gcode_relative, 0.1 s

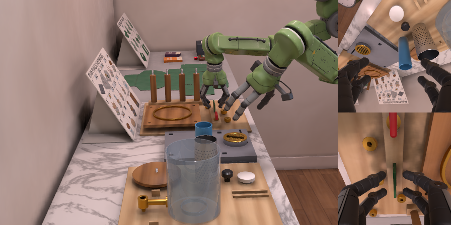R 463 -257 67, -3 -17 -99, 99 -17 0, 30, tips 18 -23 147, 18 23 146, -18 23 146, -18 -23 146. L 513 274 243, 33 -47 -82, 82 57 0, 94, tips 19 55 147, 18 -55 147, -18 -55 147, -18 54 147. Base. Camera 914 1474 697, -14 -93 -35, -99 17 -4

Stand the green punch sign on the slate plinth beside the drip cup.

T1 G91 G1 X0.0 Y0.0 Z0.0 A0.0 B0.0 C0.0 S30.5
T2 G91 G1 X-0.5 Y0.0 Z0.1 A0.0 B0.0 C0.0 S94.5
